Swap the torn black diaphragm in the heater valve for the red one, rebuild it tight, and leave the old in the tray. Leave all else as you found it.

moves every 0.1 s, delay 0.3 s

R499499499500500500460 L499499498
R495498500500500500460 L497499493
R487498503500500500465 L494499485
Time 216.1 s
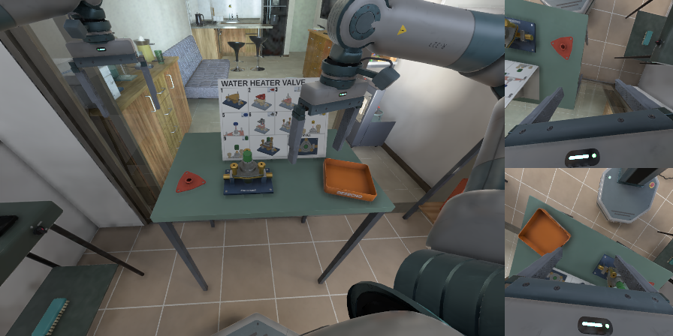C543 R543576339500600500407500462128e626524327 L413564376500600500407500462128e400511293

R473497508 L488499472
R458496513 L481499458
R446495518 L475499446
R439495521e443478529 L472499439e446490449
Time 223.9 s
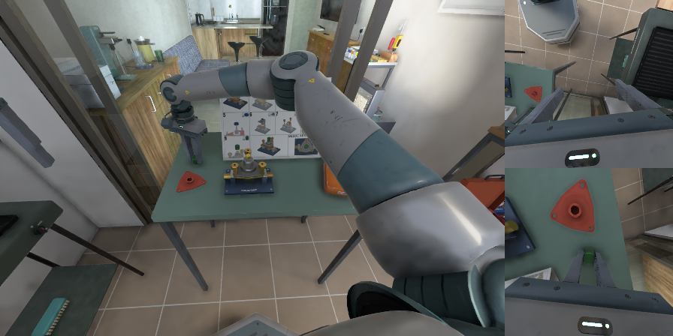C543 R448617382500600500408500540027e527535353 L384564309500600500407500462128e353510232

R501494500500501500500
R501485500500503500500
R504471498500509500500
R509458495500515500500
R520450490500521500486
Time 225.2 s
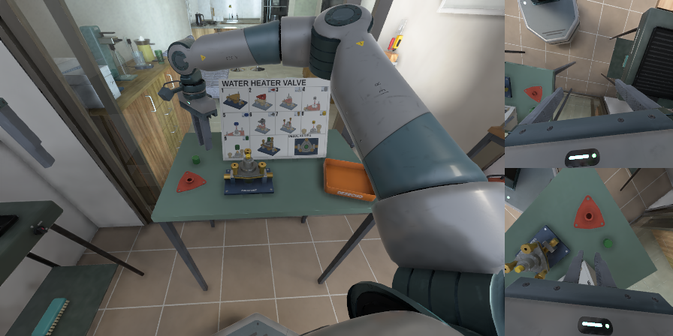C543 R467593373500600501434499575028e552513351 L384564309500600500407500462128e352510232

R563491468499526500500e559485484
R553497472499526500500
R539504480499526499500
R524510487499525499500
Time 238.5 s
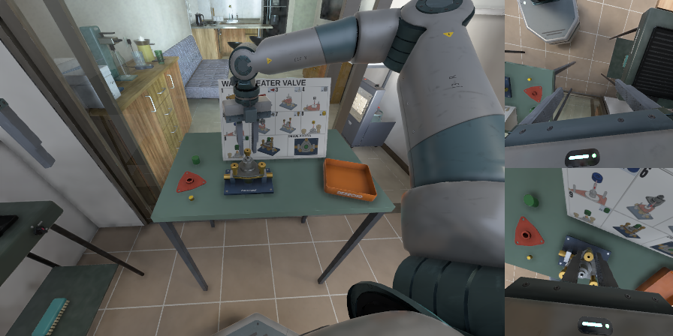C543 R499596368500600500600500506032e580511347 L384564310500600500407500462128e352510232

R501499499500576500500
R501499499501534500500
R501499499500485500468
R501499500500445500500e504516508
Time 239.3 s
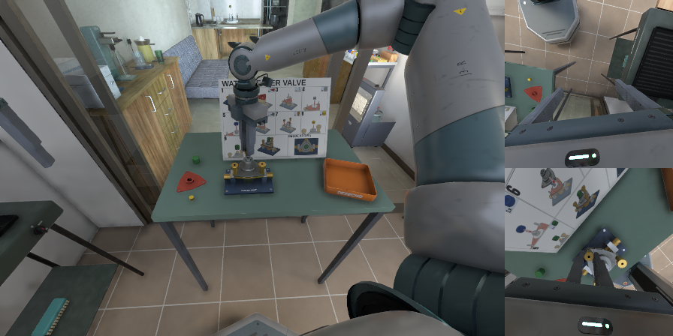C543 R499596368500600500575500433022e579507345 L384564310500600500407500462128e352510232

R501499500500420500500
R501499500500420500500
R501499500501420500500e502518507
R501499500501420500500
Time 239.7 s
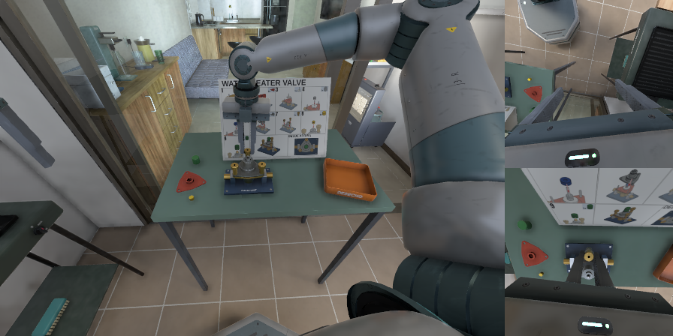C543 R499596368500600500599500513022e581514348 L384564310500600500407500462128e352510232

R501499499501420500500
R501499499501420500500e501516506
R501499499501420500500
R501499499501420500500
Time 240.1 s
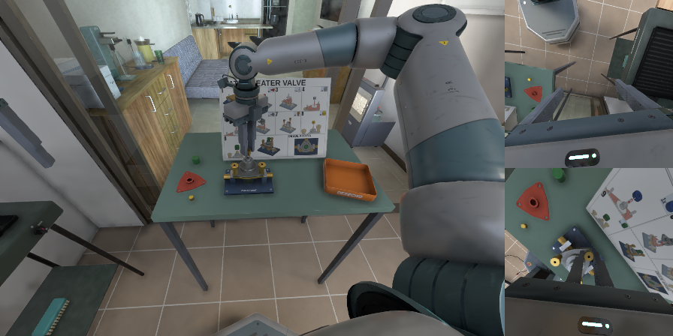C543 R499596368500600500555500584022e582519350 L384564310500600500407500462128e352510232

R501499499500421500500e500515505
R501499499500421500500
R501499499500420500500e499512504
R501499499500420500500
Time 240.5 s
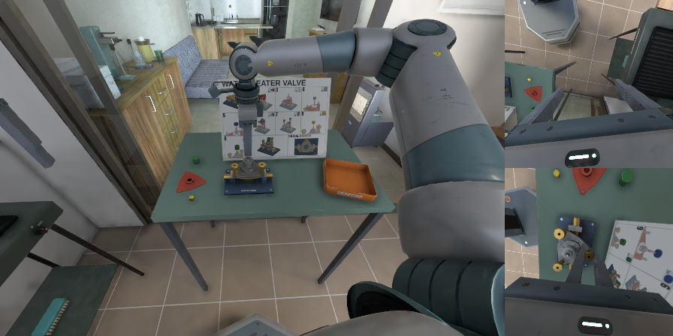C543 R499596368500600500473500596022e583524351 L384564310500600500407500462128e352510232

R501499499500420500500
R501499499500420500500e498513504
R501499499500420500500
R501499499500420500500e499511503
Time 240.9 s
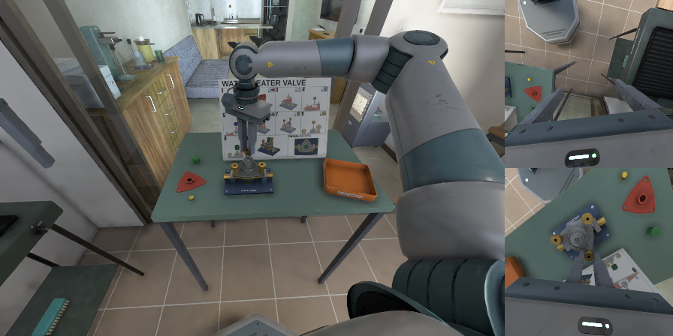C543 R499596368500600500410500543022e583528352 L384564310500600500407500462128e352510232

R501499499500420500500
R501499499500424500500
R501499499500444500500
R501499499500467500500
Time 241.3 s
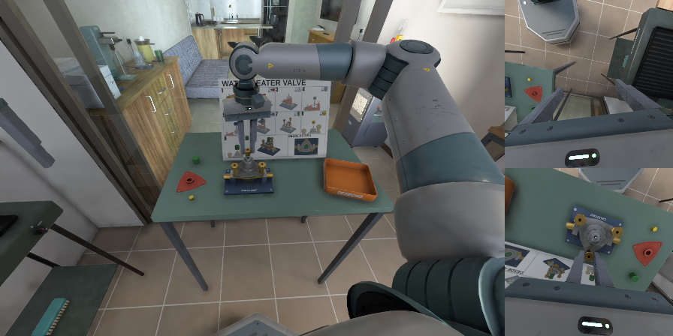C543 R499596368500600500409500460022e583531353 L384564310500600500407500462128e352510232

hold
hold
hold
hold
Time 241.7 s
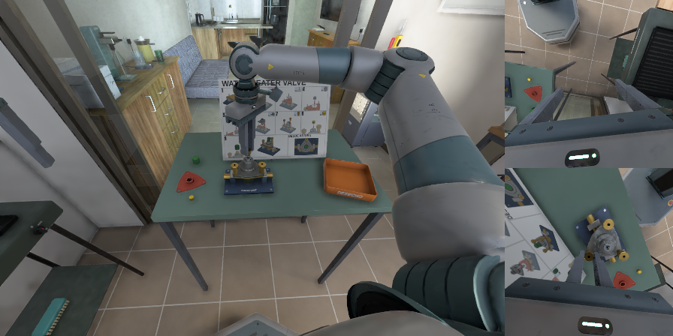C543 R499596368500600500446500416022e583534354 L384564310500600500407500462128e352510232

R501499499500524500510e499494499
R501499499500548500500
R501499499500568500500
R501499499500576500500e498490498
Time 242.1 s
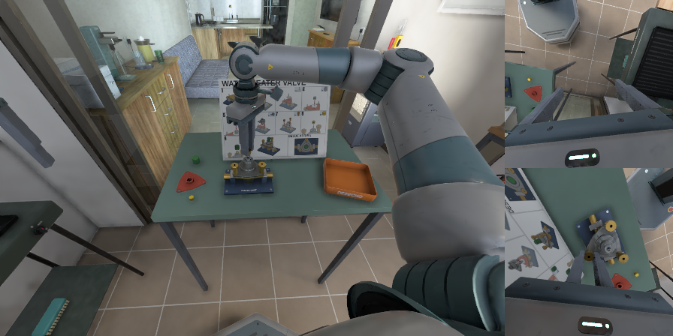C543 R499596368500600500447500415022e583533354 L384564310500600500407500462128e352510232

R501499499500578500500
R500499499500579501500e499488497
R501500499500580501500
R501499499500580501500
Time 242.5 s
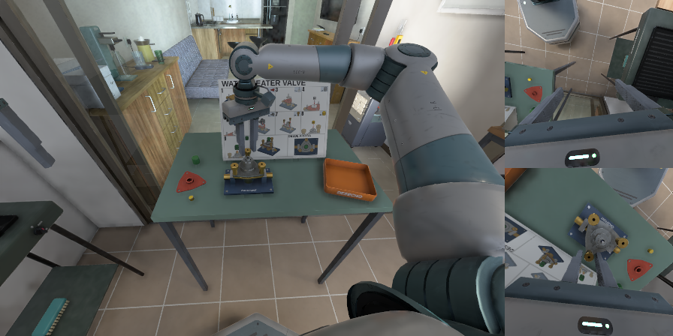C543 R499596368500600500406500467032e583530353 L384564310500600500407500462128e352510232

R501499499500580500500e497487497
R501499499500580500500
R500499499500580500500
R500499499500580500500e497487496
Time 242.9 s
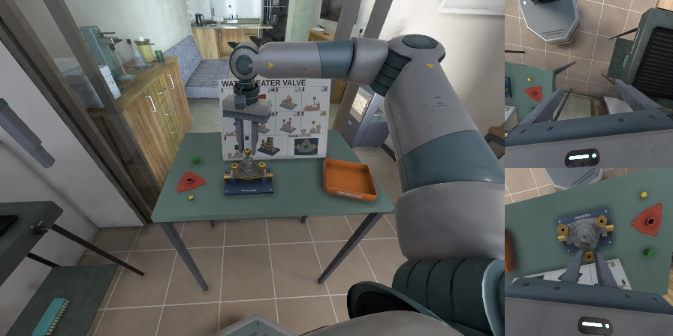C543 R499596368500600500413500550032e583527352 L384564310500600500407500462128e352510232

R501499500500580500500
R501499500500580501500e497485495
R501499499500580500500
R501499499500579500500
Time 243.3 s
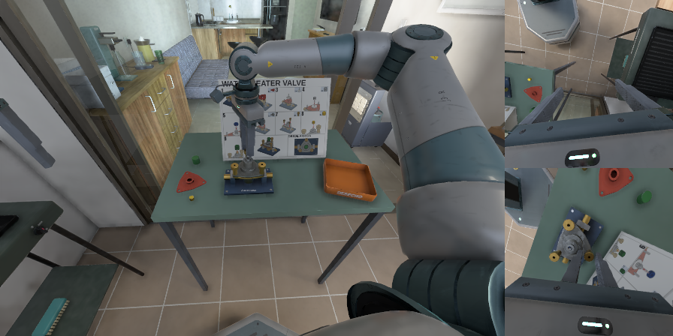C543 R499596368500600500481500598032e582522351 L384564310500600500407500462128e352510232

R501499499500579500500e495484495
R500499499500580500500
R501499499501580500500
R501499499500580500500e493483494
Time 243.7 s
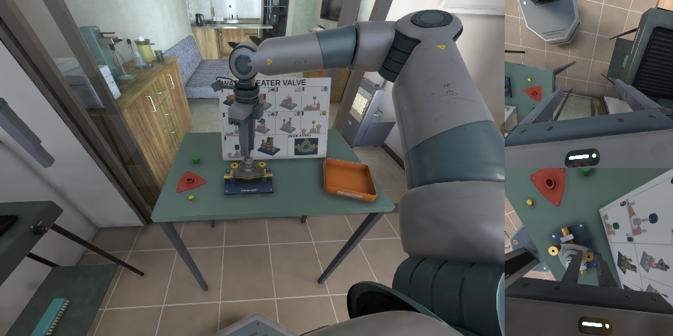C543 R499596368500600500561500579032e581517349 L384564310500600500407500462128e352510232

R501499499500580500500
R501499500500581500500
R500499499500582500500e491480492
R501499499500583500500
